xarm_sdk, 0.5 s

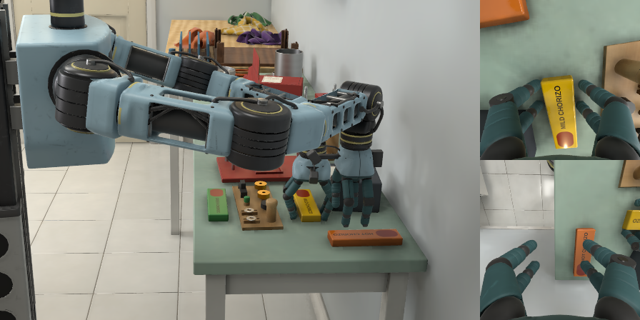R 561 -191 104, 1 0 -100, 17 99 1, 66, tips 18 -41 131, 19 41 131, -19 41 131, -19 -41 131. L 554 2 16, 0 0 -100, -95 31 0, 52, tips 19 34 132, 19 -34 131, -19 -35 132, -19 34 131. Base. Camera 36 -1274 644, 25 90 -35, 97 -26 2
right.set_servo_cartesian([561.3, -190.8, 103.5, 179.7, 0.3, 170.3])
right.set_gripper_position(503)
right.move_thumb(18.5, -41.2, 131.1)
right.move_index(18.6, 41.1, 131.0)
right.move_middle(-18.6, 40.7, 131.0)
right.move_ring(-18.6, -41.1, 131.1)
left.set_servo_cartesian([553.5, 2.2, 15.5, -180.0, 0.2, -108.2])
left.set_gripper_position(397)
left.move_thumb(18.6, 34.2, 131.6)
left.move_index(18.6, -34.3, 131.4)
left.move_middle(-18.6, -34.7, 131.6)
left.move_ring(-18.6, 33.6, 131.1)
base.move(0.0, 0.0, 0.0)

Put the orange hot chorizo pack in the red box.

right.set_servo_cartesian([561.1, -190.8, 103.7, 179.7, 0.3, 170.3])
right.set_gripper_position(505)
right.move_thumb(18.2, -41.5, 131.1)
right.move_index(18.6, 41.4, 130.8)
right.move_middle(-18.6, 41.1, 131.1)
right.move_ring(-18.6, -41.3, 130.8)
left.set_gripper_position(302)
left.move_thumb(18.6, 23.4, 131.7)
left.move_index(18.6, -32.0, 130.5)
left.move_middle(-18.6, -24.5, 131.7)
left.move_ring(-18.6, 32.1, 131.3)
base.move(0.0, -0.2, 0.0)
